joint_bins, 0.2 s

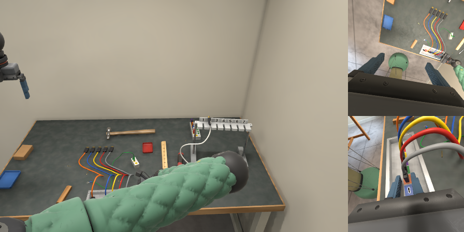R joints 76 67 -122 90 -18 42 -119, 652 -428 5, 7 80 -60, 100 -9 0, 26. L joints 101 25 -86 97 -79 97 -107, 758 -31 525, 0 0 -100, 0 -100 0, 110. Torso joints 823. Camera -152 -491 1003, 82 -15 -56, -16 -99 3

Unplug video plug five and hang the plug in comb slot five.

126 126 129 128 129 126 128 60 128 128 128 128 128 128 128 255 128
